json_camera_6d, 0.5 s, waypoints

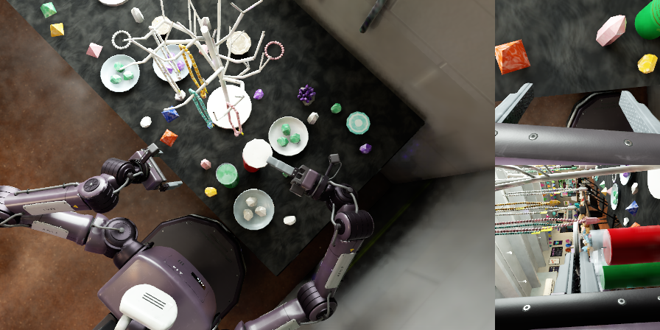R 64 -10 935, -87 -48 8, 3 11 99, 6. L -250 12 1106, 41 -4 91, 57 79 -23, 110. Camera 1161, 0 -12 -99
{"right": {"position": [0.064, -0.010, 0.935], "rotation": [0.483, -0.872, 0.078, 0.034, 0.108, 0.994], "gripper": 0.006}, "left": {"position": [-0.250, 0.012, 1.106], "rotation": [0.709, -0.614, -0.347, 0.571, 0.788, -0.230], "gripper": 0.110}}

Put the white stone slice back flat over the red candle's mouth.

{"right": {"position": [0.058, -0.009, 0.940], "rotation": [0.460, -0.882, 0.101, 0.008, 0.118, 0.993], "gripper": 0.000}, "left": {"position": [-0.250, 0.012, 1.106], "rotation": [0.709, -0.614, -0.348, 0.571, 0.789, -0.229], "gripper": 0.110}}
